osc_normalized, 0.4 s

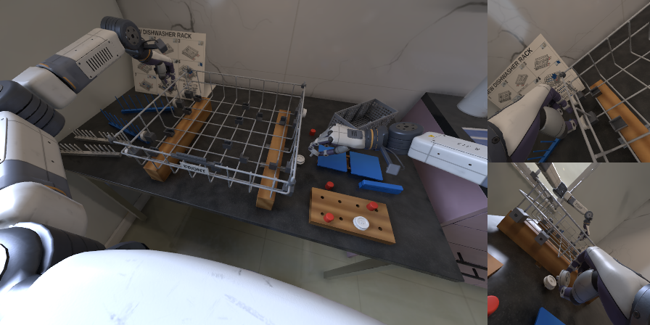R 565 -107 82, 11 56 -82, -10 83 55, 17, tips 15 24 124, 15 67 125, 7 45 63, -10 42 56, -22 42 51. L 679 492 168, 0 0 -100, -100 -1 0, 5, tips 15 -32 124, 16 -61 126, 6 -44 74, -10 -40 66, -22 -39 60. Base. Camera 122 21 509, 59 17 -79, 28 -96 0

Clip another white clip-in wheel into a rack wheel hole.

[0.128, 0.002, 0.005, 0.086, 0.321, -0.310, 0.97, 0.000, 0.000, 0.000, 0.000, 0.000, 0.000, 0.000, 0.000, 0.000, 0.000, 0.000, 0.000, 0.000, 0.000, 0.000, 0.000, 0.000, 0.000, 0.000, 0.000, 0.000, 0.89, 0.000, 0.000, 0.000, 0.000, 0.000, 0.000, 0.000, 0.000, 0.000, 0.000, 0.000, 0.000, 0.000, 0.000, 0.000, 0.000, 0.000, 0.000]
